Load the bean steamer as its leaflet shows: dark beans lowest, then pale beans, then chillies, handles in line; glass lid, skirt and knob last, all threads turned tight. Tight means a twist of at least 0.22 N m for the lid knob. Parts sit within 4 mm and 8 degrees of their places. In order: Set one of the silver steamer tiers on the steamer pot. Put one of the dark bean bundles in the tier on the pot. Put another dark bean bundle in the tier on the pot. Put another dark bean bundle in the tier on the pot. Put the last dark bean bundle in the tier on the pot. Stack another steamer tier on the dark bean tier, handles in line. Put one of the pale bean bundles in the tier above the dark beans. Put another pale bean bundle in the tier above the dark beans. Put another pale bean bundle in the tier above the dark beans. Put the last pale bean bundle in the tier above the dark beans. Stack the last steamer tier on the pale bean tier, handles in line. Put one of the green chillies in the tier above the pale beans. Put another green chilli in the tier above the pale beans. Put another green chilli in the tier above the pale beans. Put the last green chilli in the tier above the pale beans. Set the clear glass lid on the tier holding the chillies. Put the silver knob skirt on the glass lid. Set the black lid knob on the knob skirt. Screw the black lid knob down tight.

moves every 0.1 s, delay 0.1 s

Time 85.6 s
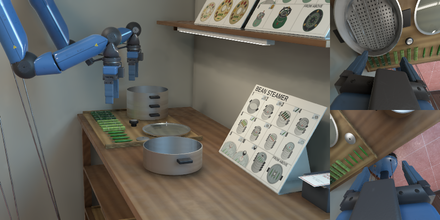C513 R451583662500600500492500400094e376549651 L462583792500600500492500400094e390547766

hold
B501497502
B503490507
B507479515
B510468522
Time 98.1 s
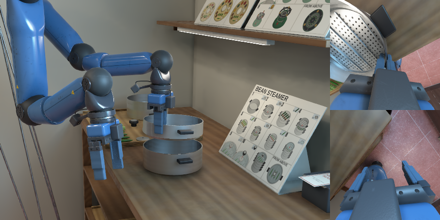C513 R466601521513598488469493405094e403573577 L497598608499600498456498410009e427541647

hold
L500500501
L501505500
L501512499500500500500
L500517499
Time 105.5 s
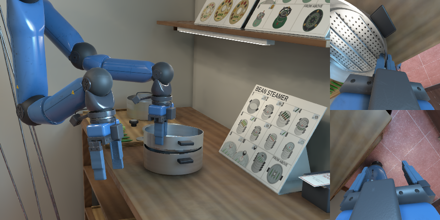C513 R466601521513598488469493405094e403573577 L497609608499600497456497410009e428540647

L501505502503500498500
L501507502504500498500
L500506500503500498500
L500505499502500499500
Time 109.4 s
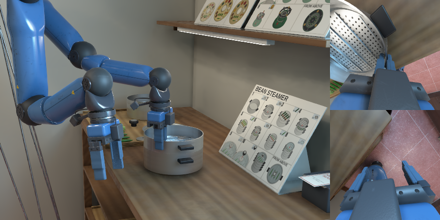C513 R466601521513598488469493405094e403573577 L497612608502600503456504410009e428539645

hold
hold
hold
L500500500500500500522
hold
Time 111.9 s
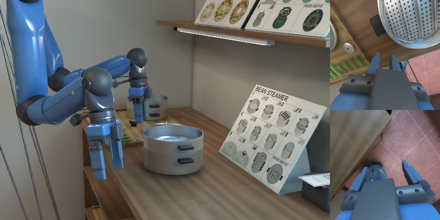C513 R466601521513598488469493405094e403573577 L476602661506600501476502403031e396568676

L480507550500492498500
L481507550500493498500
L481507550501493499500
L481506550501493499500
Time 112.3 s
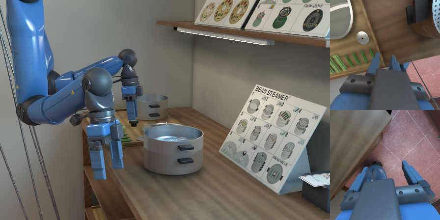C513 R466601521513598488469493405094e403573577 L467605683509600501488502401031e385571682

L481506550500493499500
L481507550500494499500
L481507550501494499500
L482507550501493499500
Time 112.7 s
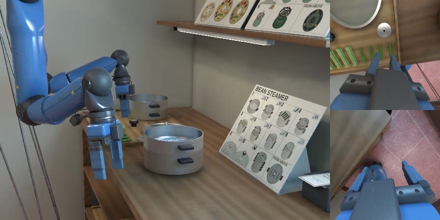C513 R466601521513598488469493405094e403573577 L460607702510599501497502400031e379572684

L481507550500493499500
L481507550500494498500
L481507550501494498500
L482507550501493499500
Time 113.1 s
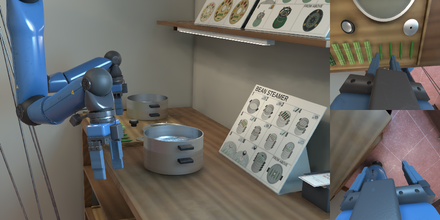C513 R466601521513598488469493405094e403573577 L450611727513599502508501400031e376572686

L482507550500493499500
L482506551500494499500
L481506551501494499500
L481507551501493499500
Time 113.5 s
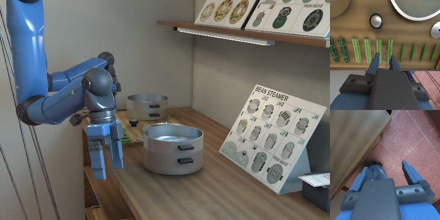C513 R466601521513598488469493405094e403573577 L441614749514599503518501402031e378571692

L481507550500492499500
L482507550500490498500
L484509547500491498500
L485511542501495499500
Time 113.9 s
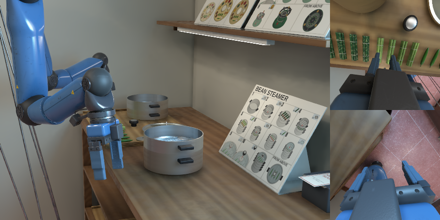C513 R466601521513598488469493405094e403573577 L433617768516599505529500404031e380570700

L488512534501498500500
L492513522
L496511511
L499505504
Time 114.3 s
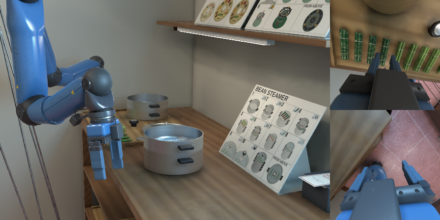C513 R466601521513598488469493405094e403573577 L428623783517598505534500406031e381567709

hold
hold
hold
hold
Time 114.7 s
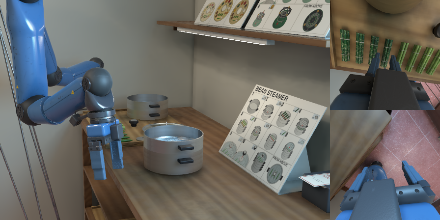C513 R466601521513598488468493405094e403573577 L428624784516598506534500406031e381567709

hold
hold
L502508498500502500500
L504516496500503500500
L504518497
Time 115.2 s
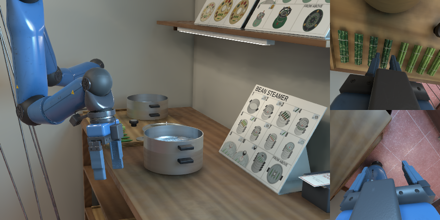C513 R466601521513598488469493405094e403573577 L428626783516598506532500405031e381567709

L502516499
L500510500
hold
hold
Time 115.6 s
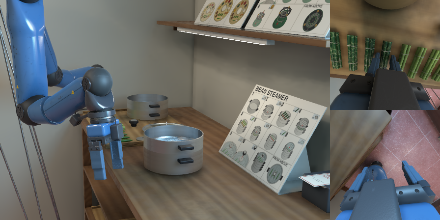C513 R466601521513598488469493405094e403573577 L429632783516598505531500405031e382567709

hold
hold
L500500500500500500490
hold
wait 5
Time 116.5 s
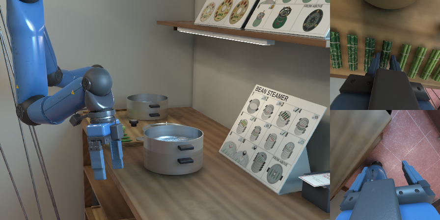C513 R466601521513598488469493405094e403573577 L429632783517598505531500405031e382567709

hold
L500498500
L500489499
L502479496
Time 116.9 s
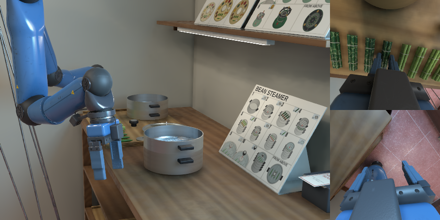C513 R466601521513598488469493405094e403573577 L429631783516598505531500405024e382567709

L507478487
L511482476
L516485467
L519488462
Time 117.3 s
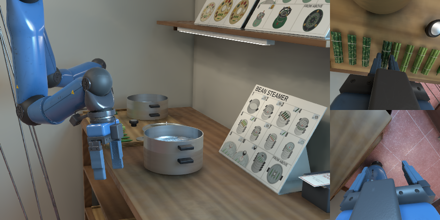C513 R466601521513598488468493405094e403573577 L432623777517598506531500405024e381568705

L522489457
L523490454
L524491452
L524491452
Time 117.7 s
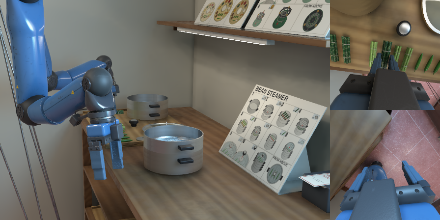C513 R466601521513598488468493405094e403573577 L441618759516598506531501405024e380571695

L524491452
L524491452
L524491452
L524491451
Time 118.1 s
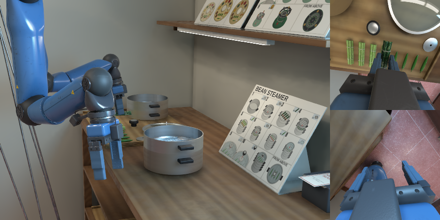C513 R466601521513598488468493405094e403573577 L452614737516598506531501405024e378572689

L525491451
L525491452
L525490452
L524490452
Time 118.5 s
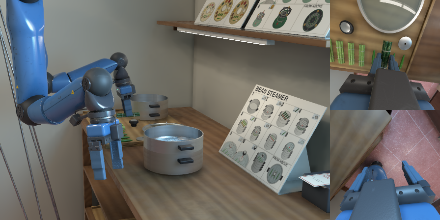C513 R466601521513598488468493405094e403573577 L463610716516598506531501405024e380571686

L524491452
L525491452499499500500
L525491452
L524490452
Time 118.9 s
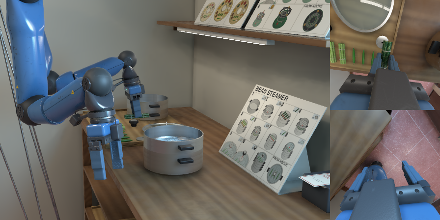C513 R466601521513598488468493405094e403573577 L474606695516599506532500405024e388570683

L524491452
L524491452
L524491451
L524492451
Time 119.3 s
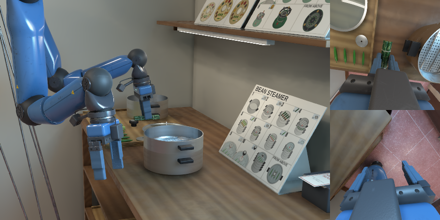C513 R466601521513598488468493405094e403573577 L485602673516599506532500405024e399567678

L524493452
L524493452
L524493452
L525494451
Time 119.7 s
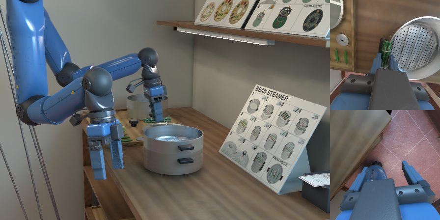C513 R466601521513598488468493405094e403573577 L496599652516599506532500405024e411560669

L524495451
L524496452
L523499454
L521502459
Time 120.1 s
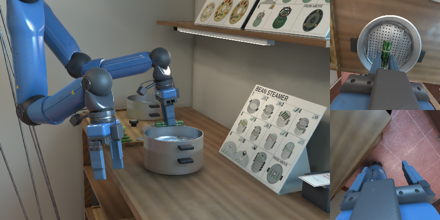C513 R466601521513598488468493405094e403573577 L508597628516599506532500405024e427545654

L515507471
L509510483
L504507493
hold
